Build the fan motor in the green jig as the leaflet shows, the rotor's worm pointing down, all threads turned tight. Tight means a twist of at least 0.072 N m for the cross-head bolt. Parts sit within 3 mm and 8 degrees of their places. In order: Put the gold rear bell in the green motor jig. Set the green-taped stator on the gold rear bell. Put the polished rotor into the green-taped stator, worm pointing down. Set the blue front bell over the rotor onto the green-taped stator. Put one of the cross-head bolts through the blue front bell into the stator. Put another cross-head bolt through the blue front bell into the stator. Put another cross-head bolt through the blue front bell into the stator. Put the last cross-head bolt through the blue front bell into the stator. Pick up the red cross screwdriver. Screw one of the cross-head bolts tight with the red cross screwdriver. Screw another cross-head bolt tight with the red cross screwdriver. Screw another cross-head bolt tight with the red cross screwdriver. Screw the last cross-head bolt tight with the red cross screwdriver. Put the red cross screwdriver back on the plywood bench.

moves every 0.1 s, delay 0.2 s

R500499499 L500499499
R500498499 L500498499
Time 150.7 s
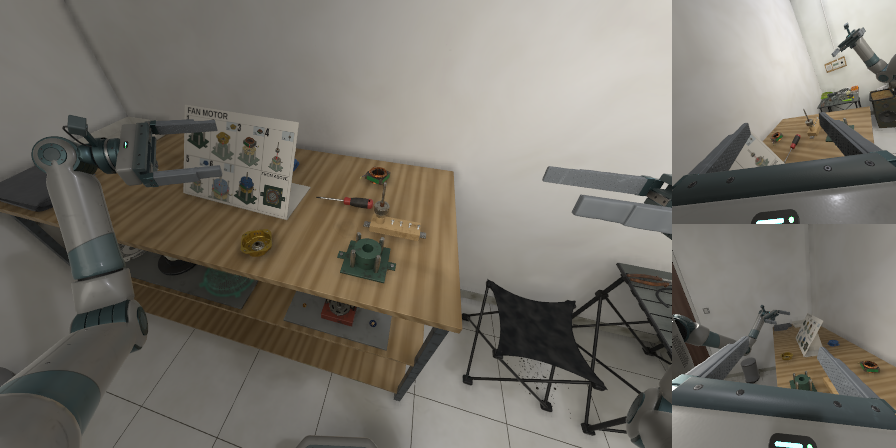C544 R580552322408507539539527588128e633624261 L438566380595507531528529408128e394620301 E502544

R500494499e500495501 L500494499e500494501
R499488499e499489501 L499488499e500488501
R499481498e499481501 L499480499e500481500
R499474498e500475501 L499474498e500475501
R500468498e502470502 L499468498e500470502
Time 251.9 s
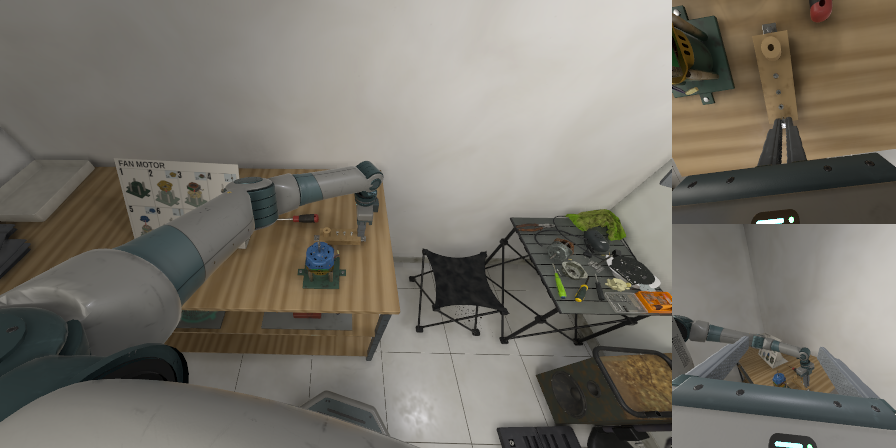C551 R595552298421507561560527575128e631624226 L519690389500600501503499600008e451601342 E516551

L499474500
L498468499499499500500
L495460496499497500500
L491454492499493500500
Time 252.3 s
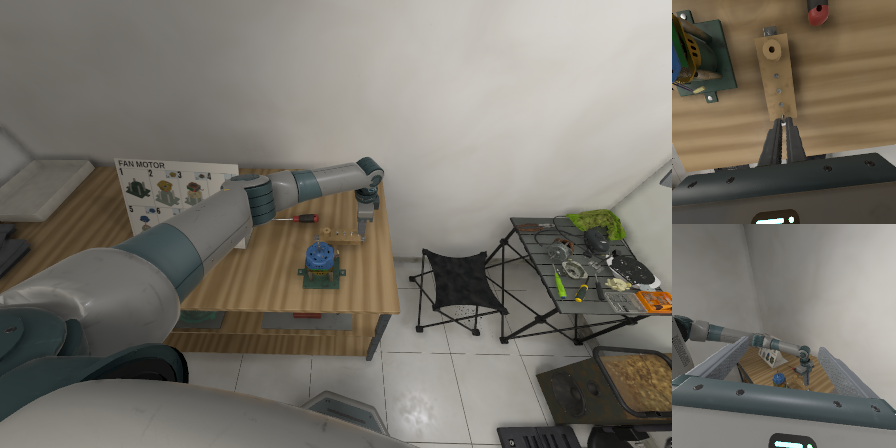C551 R595552298421507561560527575128e631624226 L519684389500600501503499600008e449598343 E516551

L485457485500487500500
L478464478500481500500
L473474472500476500500e462497501
L469481469499474500500
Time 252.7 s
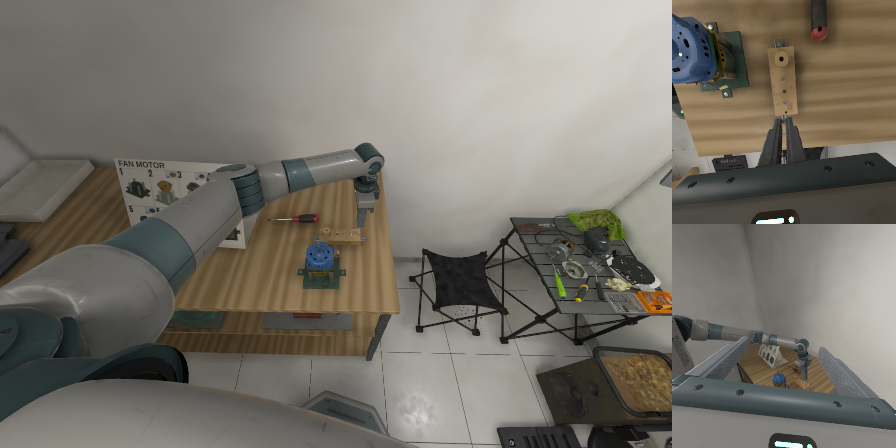C551 R595552298421507561560527575128e631624226 L517673387500600501495499600008e444595345 E516551

L467481466499474500500
L465477464499474500500
L465471463499474500500
L466466465499473500500
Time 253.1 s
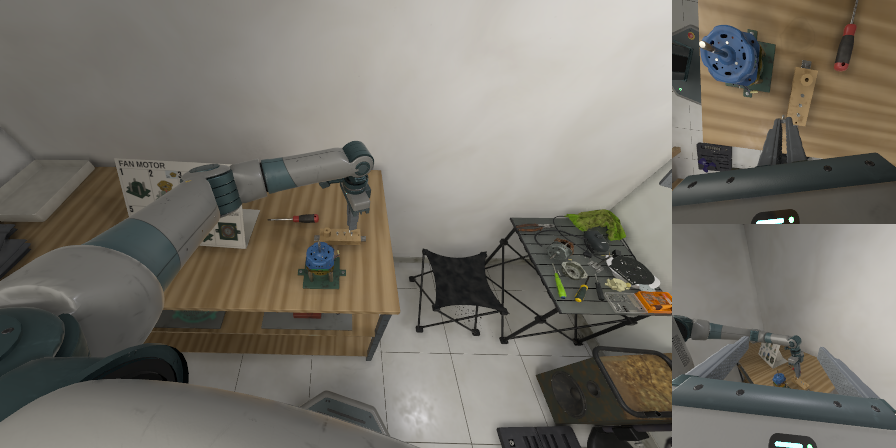C551 R596552298421507561560527575128e631624226 L509667378500600501469499595008e431595345 E516551

L468468467499474500500
L471475470499475500500
L477493476499480500500
L483511483499485500500
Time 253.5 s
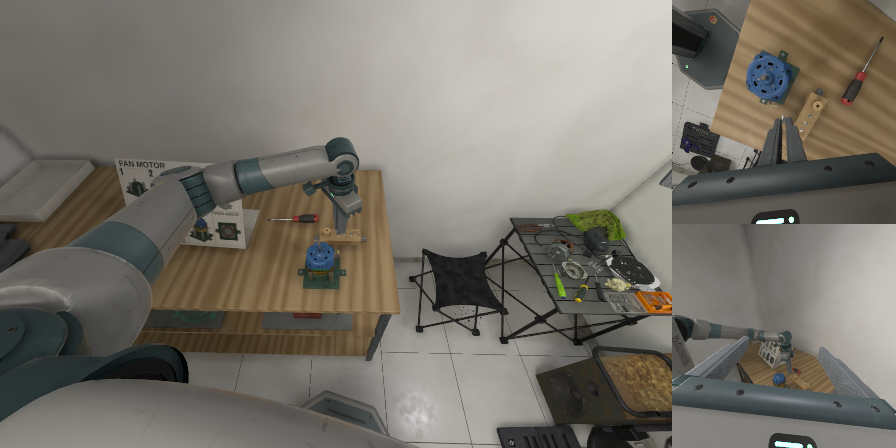C551 R596552298421507561560527575128e631624226 L499658368500600501445499583008e418595343 E516551

L490520490
L494522495
hold
L499508498
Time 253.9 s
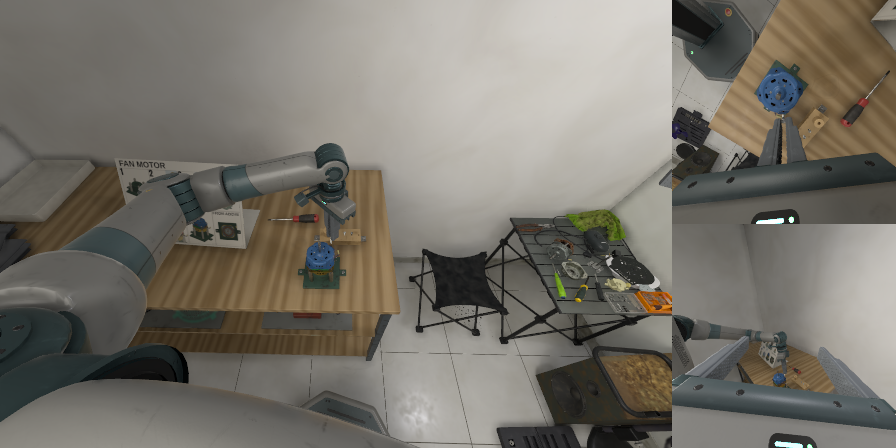C551 R596552298421507561560527575128e631624226 L494660363500600500432500574008e412597341 E516551

L499503499
hold
hold
hold
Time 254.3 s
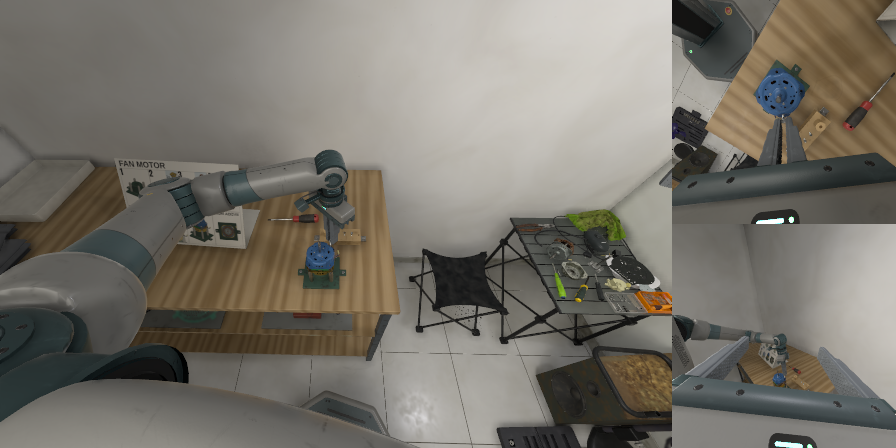C551 R596552298421507561560527575128e631624226 L494663362500600500432500573008e412599339 E516551

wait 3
L499500499
L499502499
L499503499
L499505499
L499504499
L499504499
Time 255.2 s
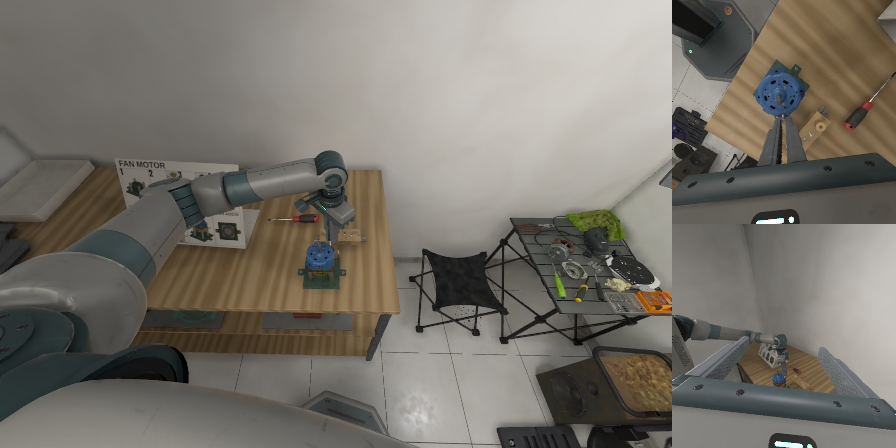C551 R596553298421507561560527575128e631624226 L494663362500600500432500573008e412599339 E516551

hold
L499502499
hold
hold
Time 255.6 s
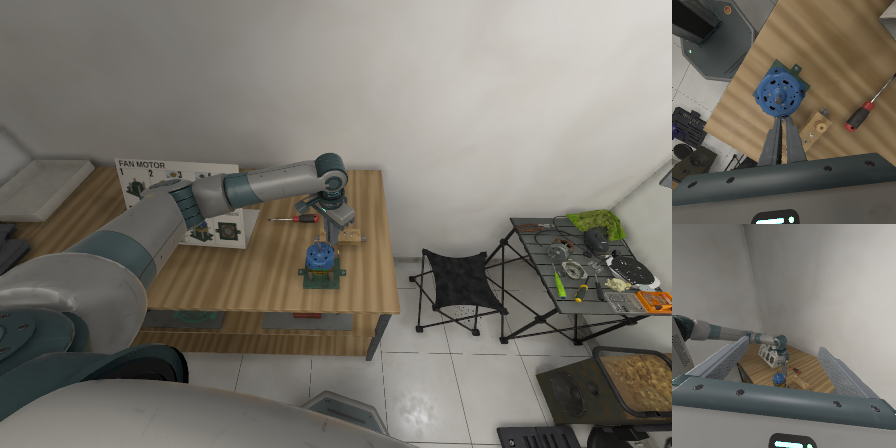C551 R596553298421507561560527575128e631624226 L494665362500600500432500573008e412600339 E516551

L499500500
hold
L499500499
L499500499
hold
L499500499
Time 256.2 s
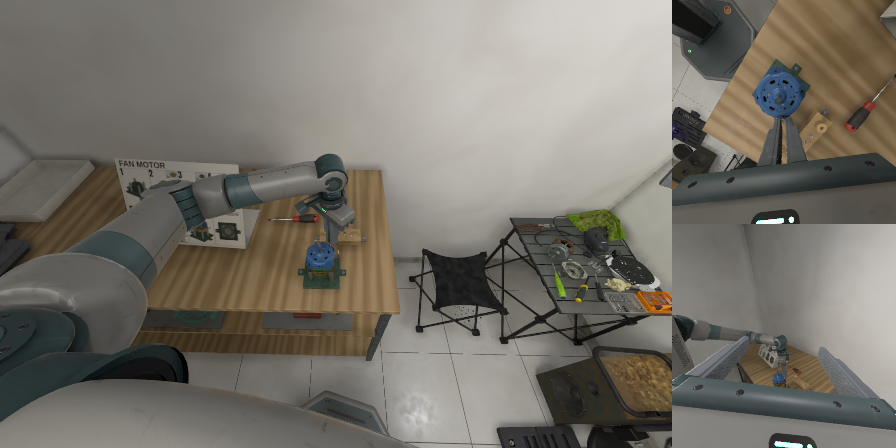C551 R596553298421507561560527575128e631624226 L494666363500600500432500573008e412600339 E516551

hold
L499501499
L499502499
L499503499
L499504499501500501500
L499505499
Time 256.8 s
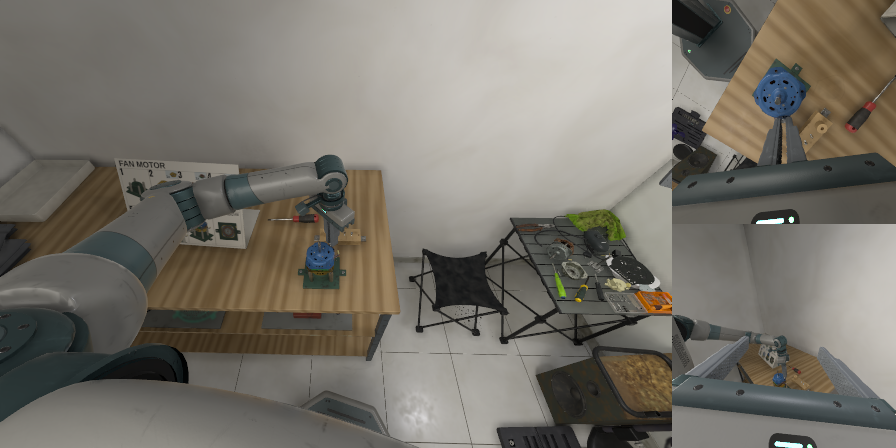C551 R596553298421507561560527575128e631624226 L494666362500600500432500573008e412600339 E516551

L499506499
L499499499500500500500
hold
hold
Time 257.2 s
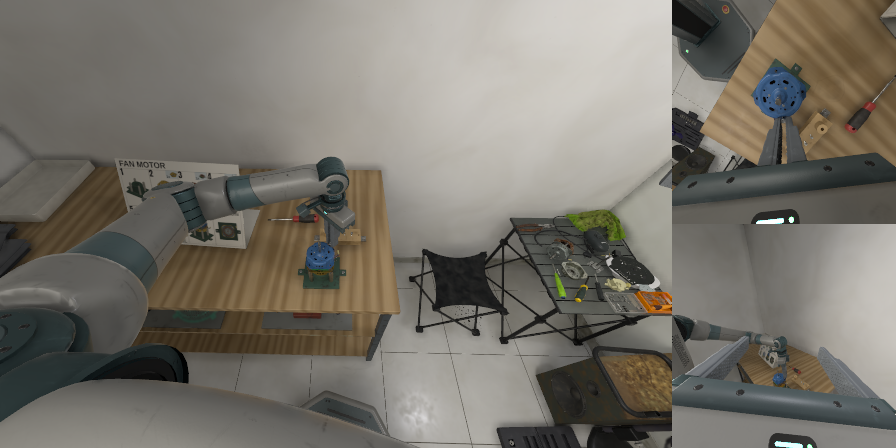C551 R596552298421507561560527575128e631624226 L494667363499600501432499573008e413601339 E516551

hold
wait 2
L499499500
hold
hold
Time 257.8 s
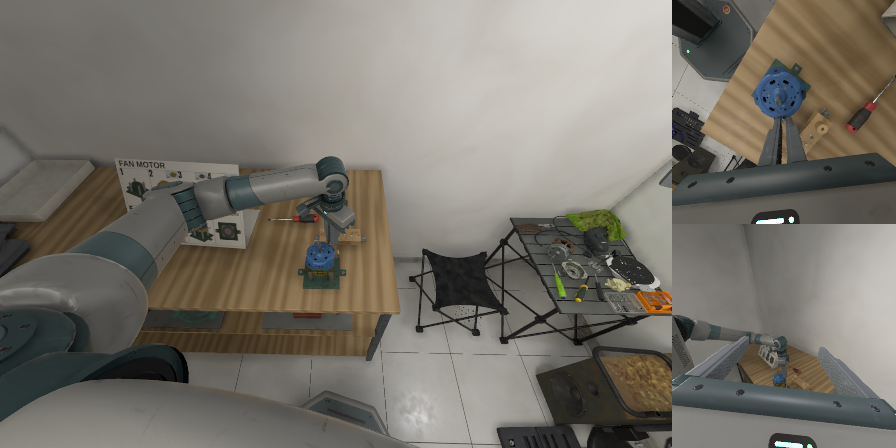C551 R596552298421507561560527575128e631624226 L494667362499600500432499573008e412601339 E516551

L498499500
hold
L497500499
hold
L498500498
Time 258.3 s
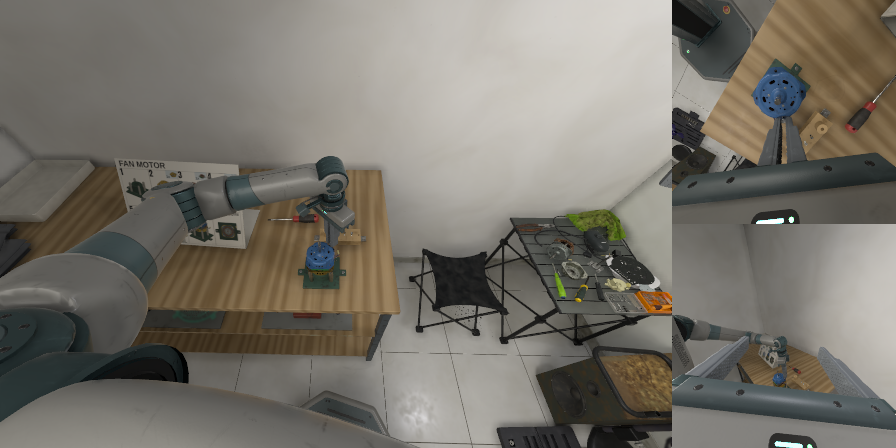C551 R596553298421507561560527575128e631624226 L494667363500600500432500573008e412601339 E516551

hold
L499500498
L500500499
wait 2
L500500500
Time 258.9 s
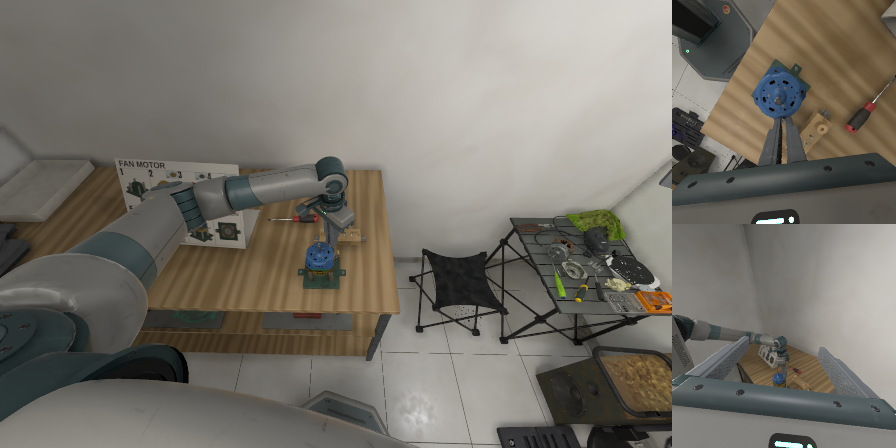C551 R596553298421507561560527575128e631624226 L494667362499600500432499573008e412601339 E516551

hold
L499500500501499500500
hold
L498500499
hold
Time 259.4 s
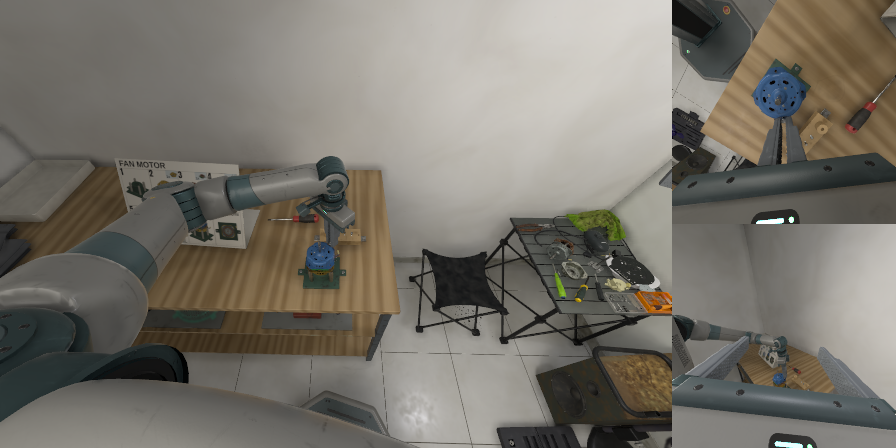C551 R596553298421507561560527575128e631624226 L494667363499600500432499573008e412601339 E516551

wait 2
L499501499
L499502499
L499503499
L499505499500501500500
L499499499500500500500
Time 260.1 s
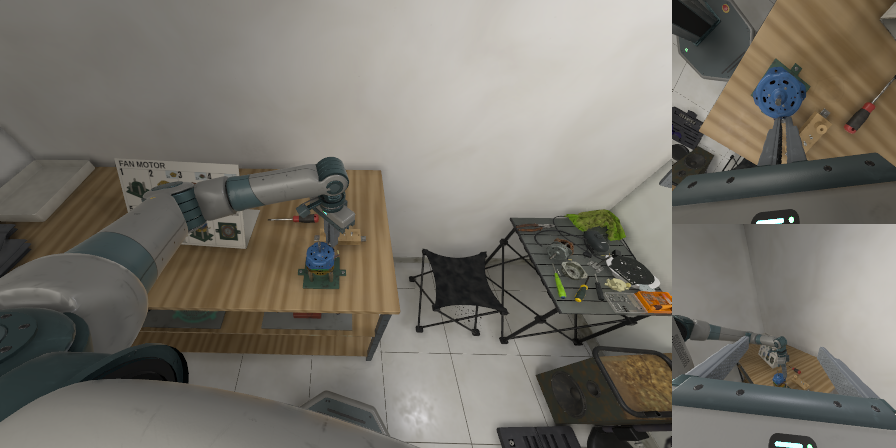C551 R596552298421507561560527575128e631624226 L494667363499600501431499573008e412601339 E516551

hold
hold
hold
hold
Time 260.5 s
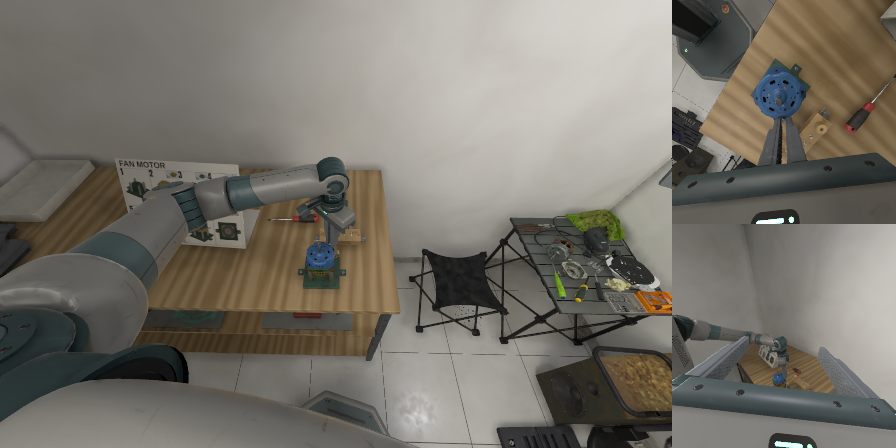C551 R596553299421507561560527575128e631624226 L494667363499600501431498573008e413601339 E516551

hold
L499499500500501499500
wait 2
L498500500500500500500
hold
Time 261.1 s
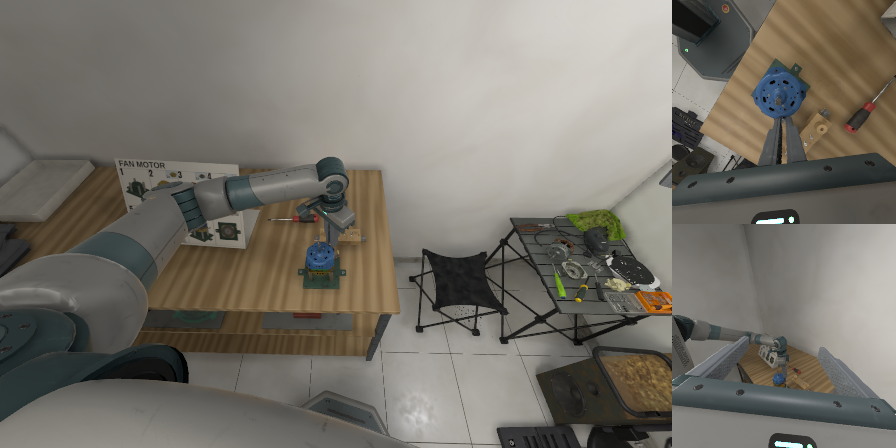C551 R596552298421507561560527575128e631624226 L494667363499600501432499573008e412601339 E516551

L498500499
hold
L498500498
L499500498
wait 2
L500500499
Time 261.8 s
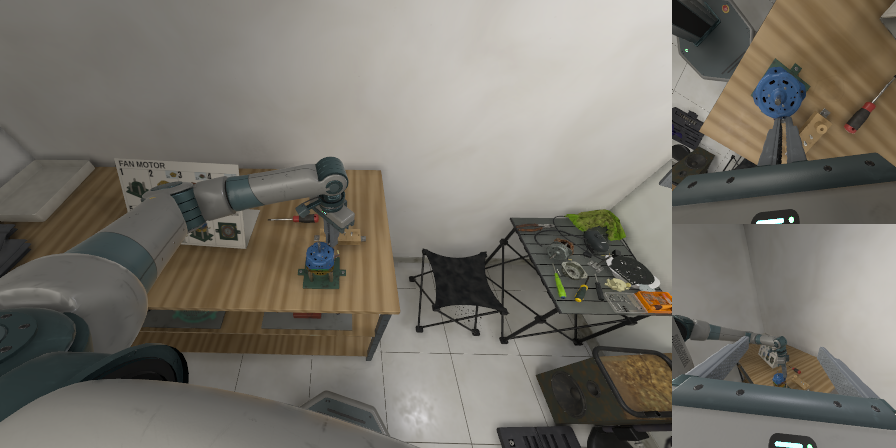C551 R596553298421507561560527575128e631624226 L493667363499600501432499573008e412601339 E516551

L500500500
hold
L499501500
hold
hold
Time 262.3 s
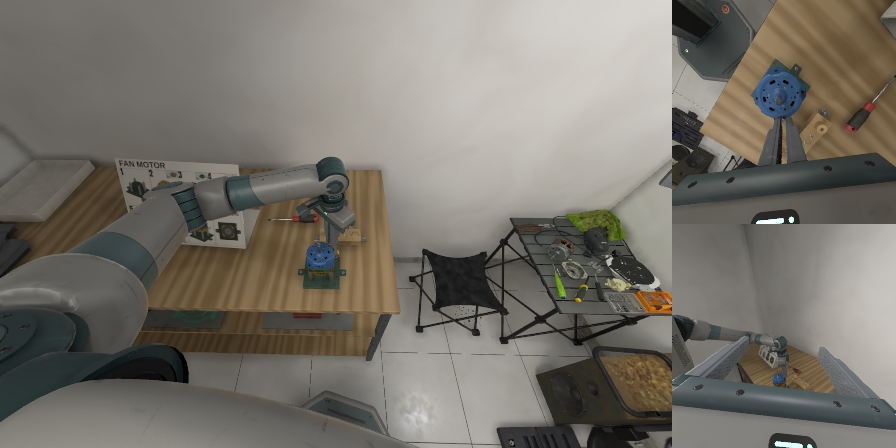C551 R596552298421507561560527575128e631624226 L494667363499600501432499573008e412601339 E516551

hold
L499502499
L499504499
L499506499
L499508499
L499499499
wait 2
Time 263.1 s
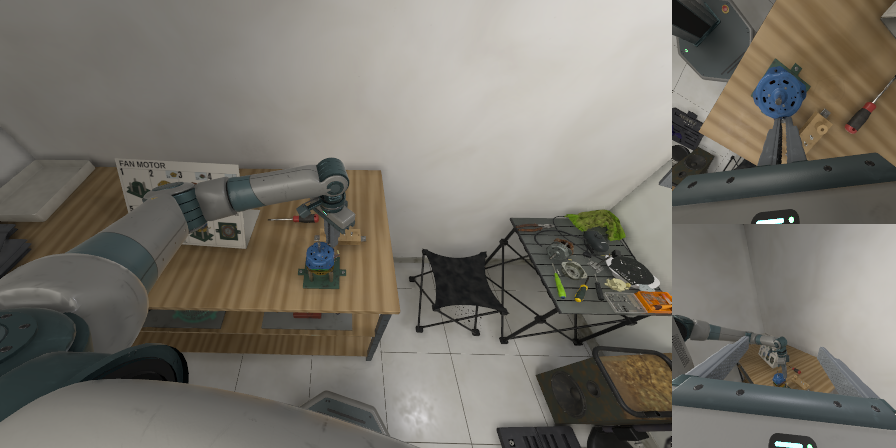C551 R596553299421507561560527575128e631624226 L494669363499600501432499573008e412602339 E516551

L499496499
hold
hold
L498495500
